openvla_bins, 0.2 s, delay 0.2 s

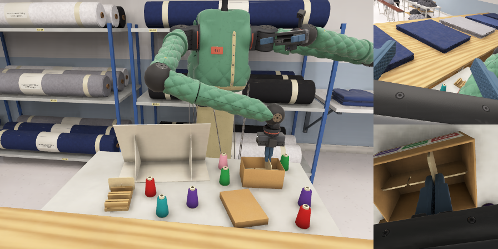R 363 153 1135, 0 93 36, 100 3 -7, 2. L 328 -303 914, -75 30 -59, -65 -17 74, 110. Base. Camera 653, 0 -93 -36

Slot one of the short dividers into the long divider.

128 137 132 128 128 128 0 128 128 128 128 128 128 255 128 128 128
